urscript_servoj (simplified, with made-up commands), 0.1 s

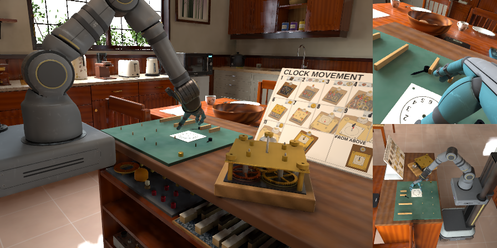R joints 8 37 -9 113 102 40 -94, 530 8 56, 4 52 -85, 100 0 5, 81, tips 12 -11 103, 20 89 104, 5 90 105. Torso joints 595. Base. Camera -142 -713 323, 65 71 -26, 74 -67 1
servoj([0.1324, 0.6514, -0.1599, 1.9655, 1.7857, 0.6959, -1.6440])
rq_move(0)
set_thumb([0.012, -0.011, 0.103])
set_index([0.020, 0.089, 0.104])
set_middle([0.005, 0.090, 0.105])
set_torso([0.595])
set_base([0.000, 0.000, 0.0000])

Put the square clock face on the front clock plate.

servoj([0.1344, 0.6573, -0.1596, 1.9660, 1.7924, 0.6982, -1.6536])
set_index([0.020, 0.090, 0.104])
